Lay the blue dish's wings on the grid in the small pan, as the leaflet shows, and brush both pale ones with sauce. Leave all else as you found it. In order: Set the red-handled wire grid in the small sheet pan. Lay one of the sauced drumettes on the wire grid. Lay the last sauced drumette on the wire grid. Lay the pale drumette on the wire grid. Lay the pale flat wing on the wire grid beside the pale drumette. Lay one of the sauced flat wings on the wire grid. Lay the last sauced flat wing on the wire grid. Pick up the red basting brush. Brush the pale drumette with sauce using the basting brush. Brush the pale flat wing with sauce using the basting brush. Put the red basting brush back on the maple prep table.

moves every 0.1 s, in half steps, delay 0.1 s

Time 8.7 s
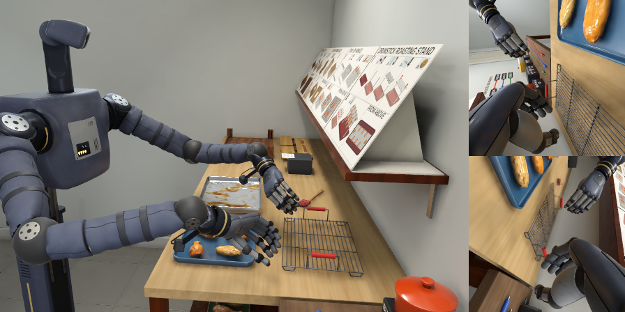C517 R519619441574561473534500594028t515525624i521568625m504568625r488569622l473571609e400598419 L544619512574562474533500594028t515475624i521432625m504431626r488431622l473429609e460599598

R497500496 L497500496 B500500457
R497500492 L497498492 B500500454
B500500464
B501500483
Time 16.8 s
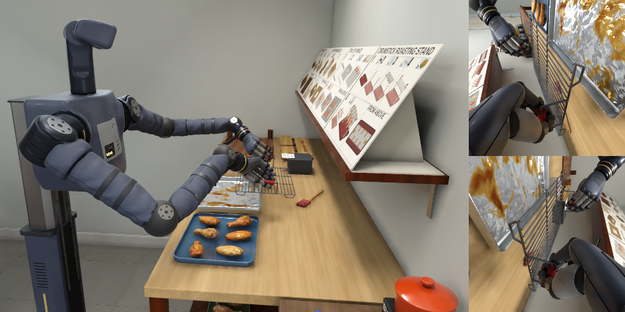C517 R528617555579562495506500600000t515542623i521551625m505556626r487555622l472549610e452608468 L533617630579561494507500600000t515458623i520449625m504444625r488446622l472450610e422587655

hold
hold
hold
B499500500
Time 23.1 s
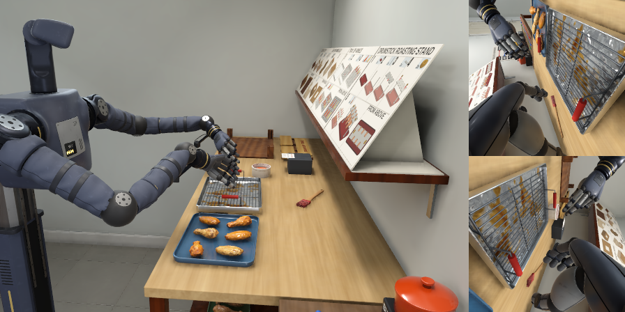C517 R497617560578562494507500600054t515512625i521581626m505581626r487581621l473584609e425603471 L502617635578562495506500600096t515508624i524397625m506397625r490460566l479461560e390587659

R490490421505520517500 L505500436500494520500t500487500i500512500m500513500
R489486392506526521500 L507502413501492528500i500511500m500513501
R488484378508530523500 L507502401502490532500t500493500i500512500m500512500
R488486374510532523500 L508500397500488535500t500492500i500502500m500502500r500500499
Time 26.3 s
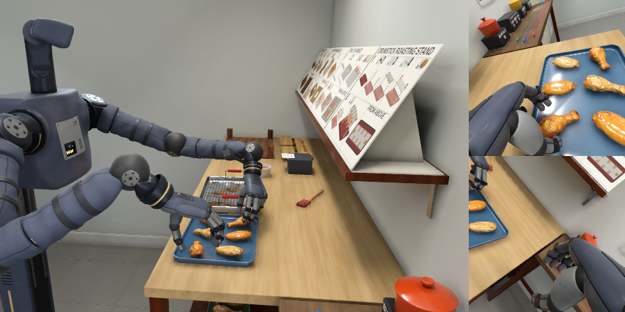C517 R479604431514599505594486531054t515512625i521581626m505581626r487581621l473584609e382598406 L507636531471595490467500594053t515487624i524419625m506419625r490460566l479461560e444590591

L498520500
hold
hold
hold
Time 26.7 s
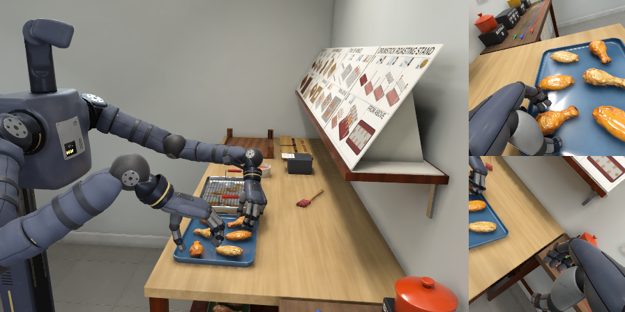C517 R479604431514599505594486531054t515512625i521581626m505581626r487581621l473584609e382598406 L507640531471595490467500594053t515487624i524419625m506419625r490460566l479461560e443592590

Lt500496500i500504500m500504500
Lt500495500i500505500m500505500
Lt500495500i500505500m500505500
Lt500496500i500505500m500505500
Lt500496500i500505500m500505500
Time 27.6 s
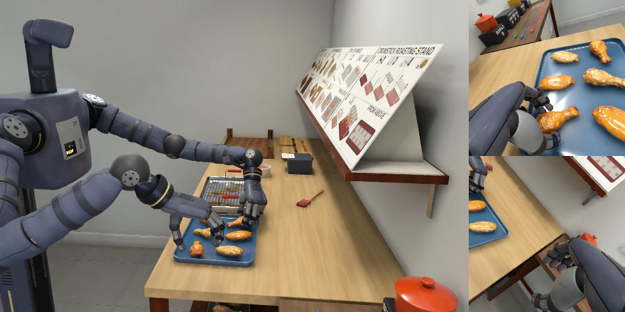C517 R479604431514599505594486531054t515512625i521581626m505581626r487581621l473584609e382598406 L507640531471595490467500594035t515480624i524430625m506429626r490460566l479461560e443592590

Li500505500
Lt500497499i500501499m500503499
Lt500490498i499501499m500505499r500500498l500500498
L500496500t501488498i499501499m500506499r500500497l501500497
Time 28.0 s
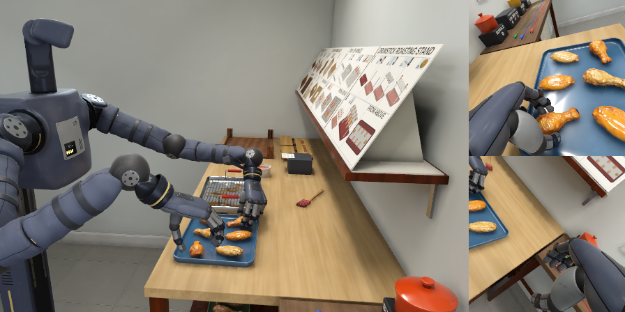C517 R479604431514599505594486531054t515512625i521581626m505581626r487581621l473584609e382598406 L507640531471595490467500594034t515480624i524433625m506430625r490460566l479461560e443592590

L500476500t500490499m500505499
L501448504500498500500t500492499i500503500r500500497l501499497e506482521
L501418516500488500500m500506498r500500497
L498406533500474500500l501500498
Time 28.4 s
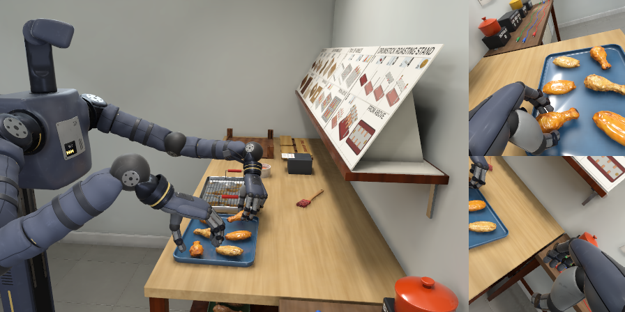C517 R479604431514599505594486531054t515512625i521581626m505581626r487581621l473584609e382598406 L507632531471595489465500594031t515478624i523432625m507430625r490460563l479460556e444590592

L497430553500456500500t500492499r500500497l500500498
L496466570500442500500t500491498i500503499m499507498l500500498
L498490578498434500500t501490498i499504499r500499497l500500498
L498494578498434500500t501489498r500499497l500499498
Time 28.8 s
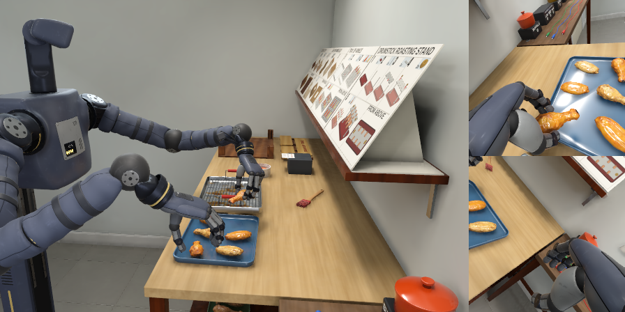C517 R479604431514599505594486531054t515512625i521581626m505581626r487581621l473584609e382598406 L507620543477595481435500576031t515478624i524433625m506430625r490460560l479460554e439591610

L497496574498436502500t501488498m500508498l500499498
L497494572498436502500i500504499r500499498
L497496574500434500500
L497496574500434500500
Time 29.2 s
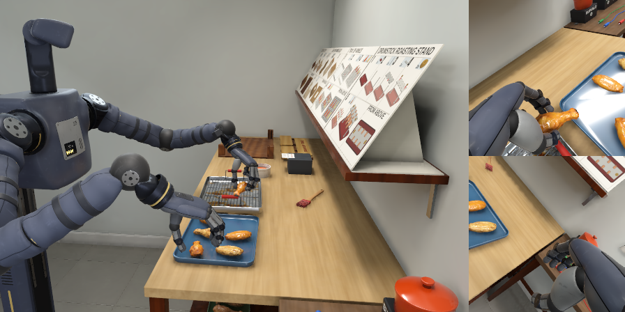C517 R479604431514599505594486531054t515512625i521581626m505581626r487581621l473584609e382598406 L507619559489595471407500538030t516477624i523433625m506430625r490459557l478459552e429595627

L497496574500434502500t500489498r499499499l500499499e465494545
L497496574500434502500
L497496572500436500500
L497496572500436500500
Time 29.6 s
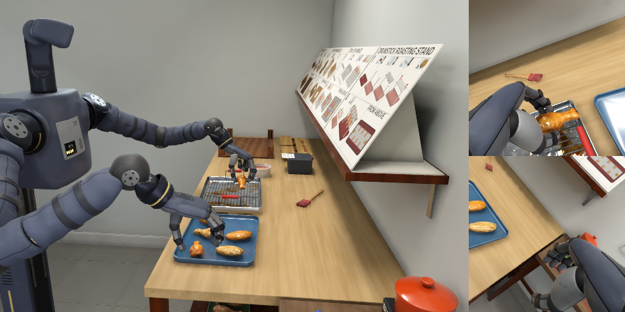C517 R479604431514599505594486531054t515512625i521581626m505581626r487581621l473584609e382598406 L507618575503595469400500490030t515477624i524434625m506430625r490458556l478458551e421594637

L497496572500434502500
L497496572500434502500
L498496569500434500500
L498496569500434500500
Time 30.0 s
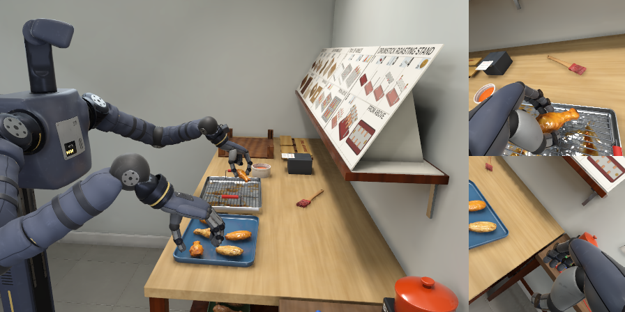C517 R479604431514599505594486531054t515512625i521581626m505581626r487581621l473584609e382598406 L507617590517595474416500445030t515477624i524434625m506430625r489458556l478458551e418595639

L498496569500434502500
L498496569500434502500e514496489
L498498569500434502500
L498500569500436502500
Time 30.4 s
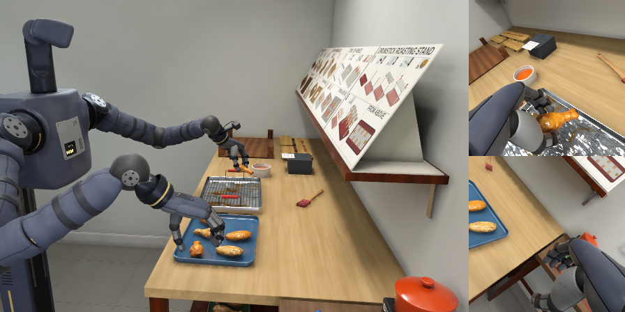C517 R479604431514599505594486531054t515512625i521581626m505581626r487581621l473584609e382598406 L507616605528595485451500413030t515477624i524434625m506430625r489458556l478458551e419595638

L499516565500440502500
L502538557500446502500
L502566536500466502500
L503584516500486502500m500509497r500499500
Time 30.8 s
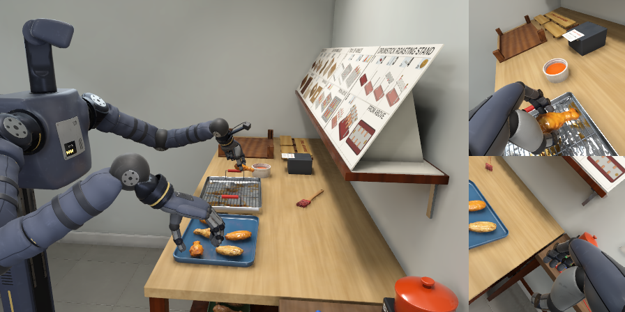C517 R479604431514599505594486531054t515512625i521581626m505581626r487581621l473584609e382598406 L507621619531595497490500400030t515477624i524434625m506430625r489458556l478458551e422597634

L502574502e489522494
L500552500e491514497
L498524500e494506501
L498508498
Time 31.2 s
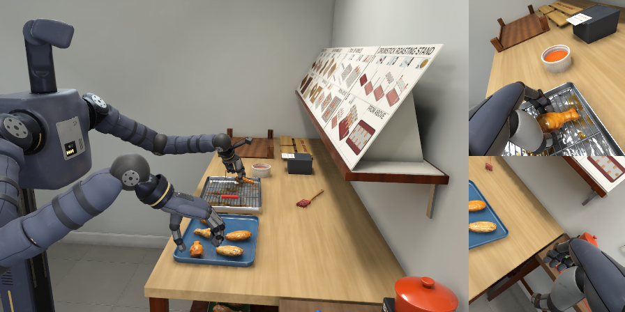C517 R479604431514599505594486531054t515512625i521581626m505581626r487581621l473584609e382598406 L508635620531595498493500400030t515478624i524434625m506431625r490457556l478458551e420601632

hold
L500502500500500500500
Lt500491499i500502500m500507498
L500500500t500497500i500501500m500502500
L500498500t500501500i500499500m500499500
Lt500502500i500498500m500498500
L500498500t500503500i500496500m500497500
L500496500t500504500i500495500m500496500
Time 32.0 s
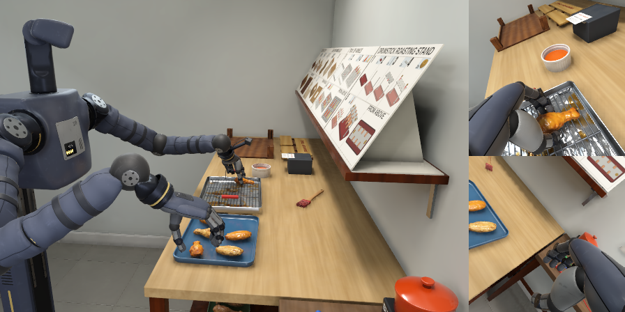C517 R479604431514599505594486531054t515512625i521581626m505581626r487581621l473584609e382598406 L508635620531595498493500400034t515480625i524433625m507429626r490457556l478458551e420601632

L500492500t500510499i500488500m500490499r500502503l501502504
L500474500t500507499i500489500r500503504l500501503
L499454494500502500500t500504500r500502506l501502506
L493430471500508502500r500501503
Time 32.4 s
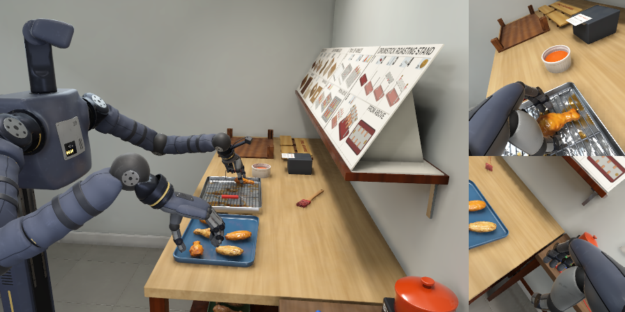C517 R479604431514599505594486531054t515512625i521581626m505581626r487581621l473584609e382598406 L508633620531595498493500400051t515487624i524422625m507420625r490459559l478460553e421601632

L485420442501518504500r500500502l500500503
L477444407501528506500r500500502l500500502e520488486
L471480383501536508500l500500502e518502476
L469502373501538508500r500500502l501501502e518512466
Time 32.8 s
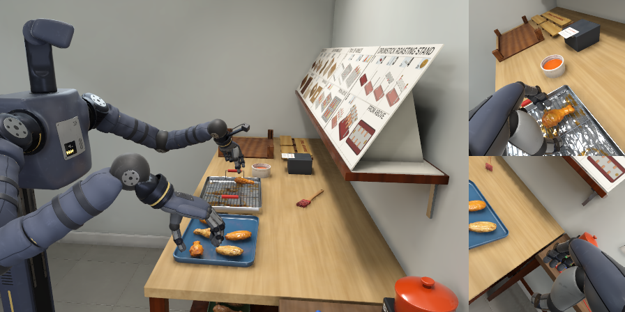C517 R479604431514599504594486531054t515512625i521581626m505581626r487581621l473584609e382598406 L505619608528596495481500402054t515488625i524419625m507418625r490460562l478460557e424597631

L469506373504538509500r500500502e521514458
L469506371504540509500r500500502e524512451
L469506371503540508500e528502452
L467506372503538508500e532492452
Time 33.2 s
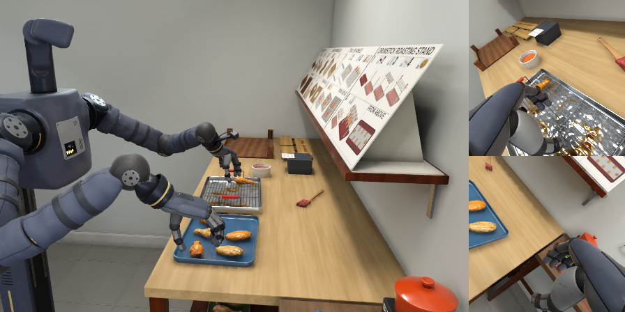C517 R479604431514599504594486531054t515512625i521581626m505581626r487581621l473584609e382598406 L498620581520598490454501411054t515488625i524419625m507418625r490460565l479461559e429600622

L467506372503538508500e533490445
L469506371503540508500e531496435
L469506371505540507500e528500428
L469504371505538505500e524500420
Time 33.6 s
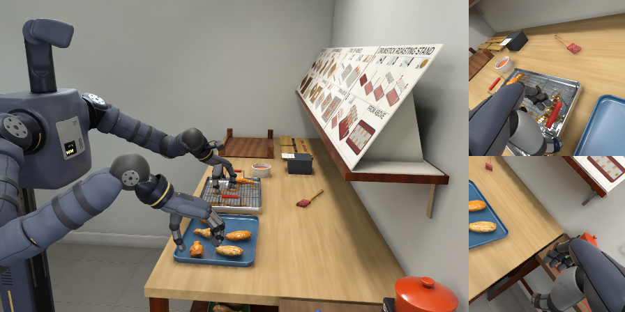C517 R479604431514599504594486531054t515512625i521581626m505581626r487581621l473584609e382598406 L490621554512599489431500428054t515488625i524419625m507418625r490460566l479461559e435599610

L469504371505538505500e522496417
L467504372507540505500e519492415
L467506372507540505500e524470420
L466504370507538503500e533438425
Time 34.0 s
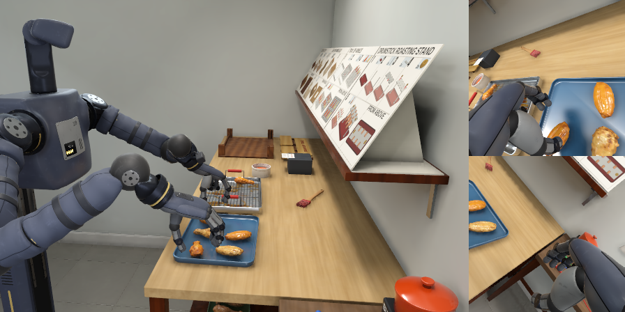C517 R479604431514599504594486531054t515512625i521581626m505581626r487581621l473584609e382598406 L483622526505600492413500450054t515488625i524419625m507418625r490460566l479461559e440598593

L469504371507538503500e528432420
L470504375507538503500e513454412
L469506382507536503500e503462412
L473504407504528501500e500464431
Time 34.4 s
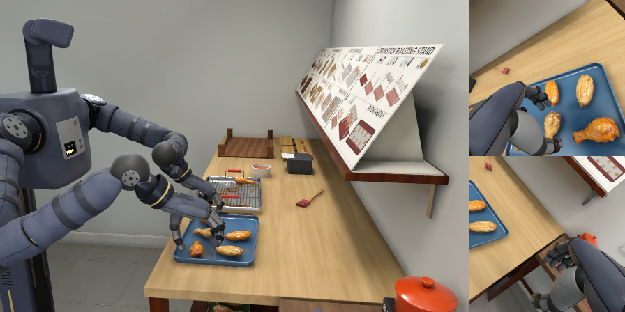C517 R479604431514599504594486531054t515512625i521581626m505581626r487581621l473584609e382598406 L476623499501600497403500477054t515488625i524419625m507418625r490460566l479461559e445586575

L482500436502520500500e500466453
L492500469500510500500e500480480
Le501490494
hold
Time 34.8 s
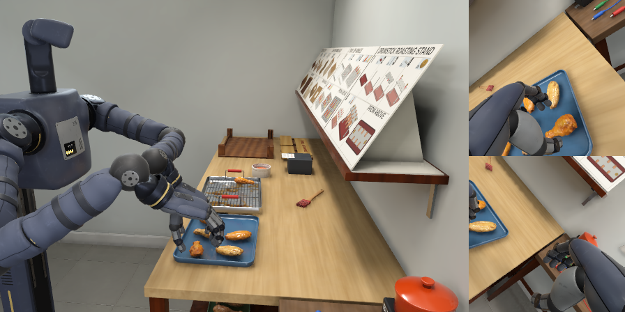C517 R479604430514599505594486531054t515512625i521581626m505581626r487581621l473584609e382598406 L472624484501600501400501492054t515488625i524419625m507418625r490460566l479461559e445580563

hold
L500516500e500502502
L500534500500502500500e500504500
L500554500
